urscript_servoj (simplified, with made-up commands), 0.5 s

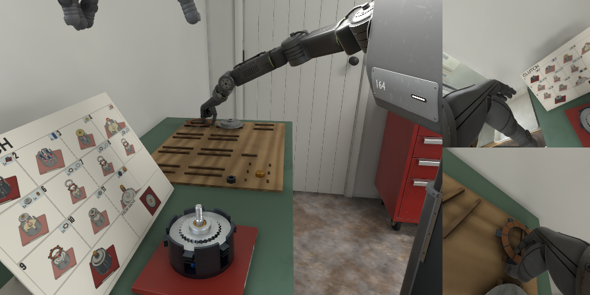R joints 54 73 -81 50 91 -29 12, 478 -679 24, -3 1 -100, 84 -54 -3, 12, tips 13 22 104, 12 56 105, 6 37 56, -8 34 51, -17 33 46. L joints 144 48 -124 102 98 -67 49, 538 222 420, 0 0 -100, -100 0 0, 81, tips 13 10 103, 18 -89 104, 3 -90 105, -11 -90 102, -24 -88 86. Torso joints 792. Base. Camera 477 526 410, -4 -92 -38, -100 5 -3
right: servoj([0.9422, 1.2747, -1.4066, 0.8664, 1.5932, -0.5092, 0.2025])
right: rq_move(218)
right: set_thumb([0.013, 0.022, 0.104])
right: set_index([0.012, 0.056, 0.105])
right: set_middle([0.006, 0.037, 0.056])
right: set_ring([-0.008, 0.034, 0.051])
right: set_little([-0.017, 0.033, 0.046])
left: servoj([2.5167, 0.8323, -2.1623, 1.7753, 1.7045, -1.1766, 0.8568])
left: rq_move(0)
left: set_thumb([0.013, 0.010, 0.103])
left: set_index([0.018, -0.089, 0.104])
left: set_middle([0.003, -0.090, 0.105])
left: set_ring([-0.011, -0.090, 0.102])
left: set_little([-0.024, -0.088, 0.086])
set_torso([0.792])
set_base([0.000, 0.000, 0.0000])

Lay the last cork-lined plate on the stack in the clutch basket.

right: servoj([0.9804, 1.3206, -1.3997, 0.9329, 1.5516, -0.5544, 0.2317])
right: rq_move(255)
right: set_thumb([0.015, 0.044, 0.096])
right: set_index([0.016, 0.034, 0.097])
right: set_middle([0.006, 0.038, 0.052])
right: set_ring([-0.008, 0.034, 0.048])
right: set_little([-0.018, 0.034, 0.043])
left: servoj([2.5172, 0.8332, -2.1624, 1.7763, 1.7042, -1.1767, 0.8569])
set_base([0.000, 0.000, 0.0002])
